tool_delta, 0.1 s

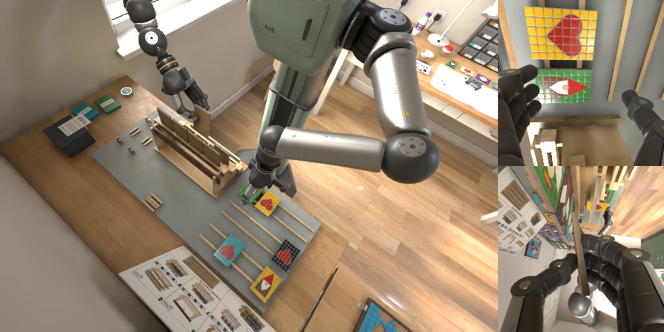R -96 591 514, 54 62 -56, 58 21 79, 1, tips 0 -10 144, 23 8 146, 0 8 146, -23 8 146. L 108 793 358, -6 100 -8, -64 -10 -76, 95, tips 0 57 145, 23 -55 147, 0 -56 147, -23 -56 147. Base. Camera 1742, 9 86 50, 99 -11 0

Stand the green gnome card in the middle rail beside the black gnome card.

R535527525502501496499t500526485i500485493m500486493r500485493 L485482523510500497501i500499500m500499500r500500500 B500500500
